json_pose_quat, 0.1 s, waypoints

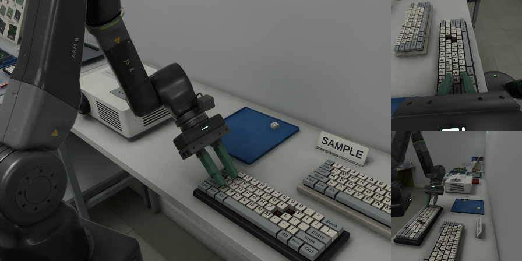R 361 -215 51, -22 -63 -74, -95 32 1, 26. Camera -225 -534 573, 72 46 -52, 49 -87 -10
{"arm": {"position": [0.361, -0.215, 0.051], "rotation": [0.294, 0.546, -0.758, 0.204], "gripper": 0.026}}

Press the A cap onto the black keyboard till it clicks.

{"arm": {"position": [0.354, -0.212, 0.055], "rotation": [0.306, 0.552, -0.753, 0.189]}}
